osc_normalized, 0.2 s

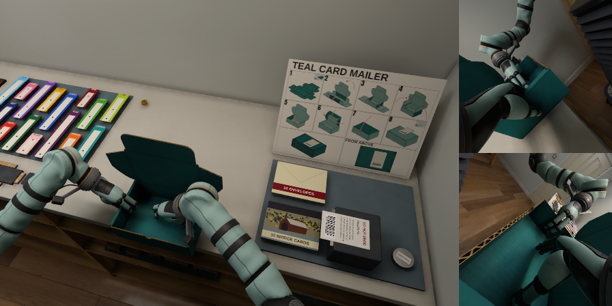R 480 -35 853, 9 2 -100, 6 100 3, 81, tips 14 -9 102, 18 90 104, 3 90 106. L 472 108 868, 0 -13 -99, -1 99 -13, 4, tips 13 -44 103, 18 -59 104, 4 -61 103. Base. Camera 181 -302 1617, 59 19 -79, 27 -96 -2

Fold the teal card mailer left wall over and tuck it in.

[0.000, -0.002, 0.000, 0.000, 0.000, 0.000, -1.00, -0.007, -0.001, -0.002, 0.000, 0.000, 0.000, 0.000, 0.000, 0.000, -0.002, 0.014, -0.002, 0.000, 0.000, 0.000, 0.99, 0.000, 0.000, 0.000, 0.000, 0.000, 0.000, 0.000, 0.000, 0.000, 0.000, 0.000, 0.000]
